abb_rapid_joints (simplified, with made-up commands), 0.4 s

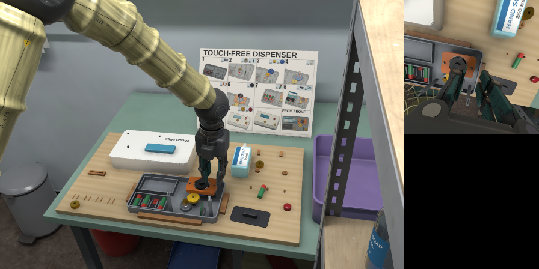R joints 148 21 -38 106 11 -39 -35, 562 -658 122, 1 4 -100, -27 -96 -4, 30. Torso joints 597. Base. Camera -252 -736 866, 80 10 -59, 6 -99 -8
MoveAbsJ [148.3,21.2,-38.0,105.8,10.8,-38.5,-35.3], v10, fine, tool0;
g_MoveTo 30.1;
Set_torso [596.5];
Set_base [0.0,0.0,0.0];

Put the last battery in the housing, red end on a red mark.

MoveAbsJ [143.4,28.3,-40.2,93.5,9.1,-41.9,-35.9], v300, fine, tool0;
